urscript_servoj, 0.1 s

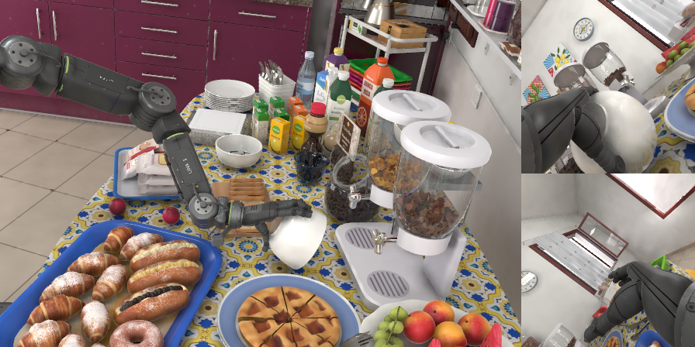R joints 15 24 -17 136 24 -39 105, 485 -58 1085, 32 93 16, 94 -33 4, 81, tips 13 -10 103, 18 89 104, 3 90 105, -11 90 102, -24 88 86. L joints 39 65 -70 73 -32 -61 127, 566 607 810, 54 58 -61, -41 -44 -79, 81, tips 10 31 88, 17 -109 90, 3 -110 91, -10 -111 88, -26 -105 71. Torso joints 653. Camera 1300 -162 1548, -65 58 -48, 63 77 9
servoj([0.2644, 0.4173, -0.3037, 2.3736, 0.4177, -0.6805, 1.8365]) # right
rq_move(0) # right
set_thumb([0.013, -0.010, 0.103]) # right
set_index([0.018, 0.089, 0.104]) # right
set_middle([0.003, 0.090, 0.105]) # right
set_ring([-0.011, 0.090, 0.102]) # right
set_little([-0.024, 0.088, 0.086]) # right
servoj([0.6821, 1.1351, -1.2254, 1.2788, -0.5633, -1.0574, 2.2107]) # left
rq_move(0) # left
set_thumb([0.010, 0.031, 0.088]) # left
set_index([0.017, -0.109, 0.090]) # left
set_middle([0.003, -0.110, 0.091]) # left
set_ring([-0.010, -0.111, 0.088]) # left
set_little([-0.026, -0.105, 0.071]) # left
set_torso([0.653])

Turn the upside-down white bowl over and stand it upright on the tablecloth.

servoj([0.2665, 0.4159, -0.3051, 2.3721, 0.4171, -0.6809, 1.8361]) # right
servoj([0.7368, 1.0497, -1.2150, 1.0578, -0.6197, -0.9190, 2.2538]) # left
set_thumb([0.011, 0.030, 0.089]) # left
set_index([0.016, -0.107, 0.092]) # left
set_middle([0.005, -0.097, 0.095]) # left
set_little([-0.026, -0.105, 0.070]) # left
